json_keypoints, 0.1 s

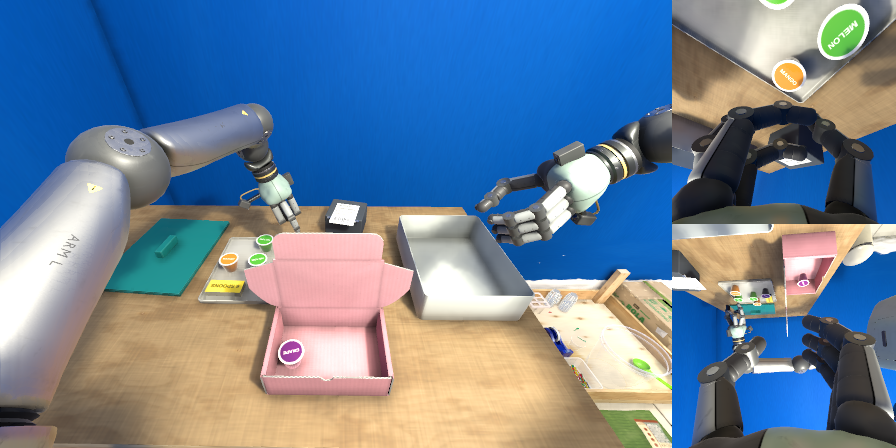R 549 -182 306, -13 81 -57, -99 -17 -1, 42, tips 0 -31 145, 23 29 147, 0 29 147, -23 29 147. L 735 242 114, 8 -28 -96, 79 60 -11, 59, tips 0 34 145, 23 18 116, 0 -43 146, -23 19 115. Base. Camera 143 13 556, 80 13 -59, 17 -99 0
{"right": {"points": [565.0, -279.3, 374.6, 579.9, -176.9, 306.4, 518.8, -187.4, 305.5], "thumb": [0.0, -30.6, 144.8], "index": [23.0, 29.1, 146.8], "middle": [0.0, 29.1, 146.8], "ring": [-23.0, 29.1, 146.8]}, "left": {"points": [724.9, 276.0, 229.2, 766.0, 266.0, 110.1, 703.3, 218.3, 118.8], "thumb": [0.0, 34.3, 144.8], "index": [23.0, 18.4, 115.9], "middle": [0.0, -42.7, 146.5], "ring": [-23.0, 18.8, 115.5]}, "base": [0.0, 0.0, 0.000]}

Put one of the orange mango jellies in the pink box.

{"right": {"points": [564.7, -278.9, 374.8, 579.8, -176.6, 306.5, 518.5, -187.0, 305.6], "thumb": [0.0, -30.9, 144.7], "index": [23.0, 29.2, 146.4], "middle": [0.0, 29.2, 146.4], "ring": [-23.0, 29.2, 146.4]}, "left": {"points": [724.2, 276.1, 229.5, 765.1, 266.0, 110.5, 702.8, 218.6, 119.1], "thumb": [0.0, 34.2, 144.9], "index": [23.0, 18.6, 115.7], "middle": [0.0, -42.8, 146.4], "ring": [-23.0, 18.9, 115.5]}, "base": [0.1, 0.0, 0.000]}
